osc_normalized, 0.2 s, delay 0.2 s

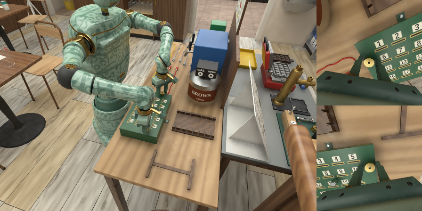R 562 -375 77, 1 -1 -100, 26 -97 1, 37. L 514 -101 77, 0 1 -100, -46 -89 0, 37. Base. Camera 859 -847 769, -32 64 -69, 89 45 0

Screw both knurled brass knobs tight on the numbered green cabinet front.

[0.001, 0.003, 0.000, -0.003, 0.005, 0.656, 0.32, 0.001, -0.003, 0.001, -0.005, -0.002, 0.637, 0.32, 0.000, 0.000, 0.000]
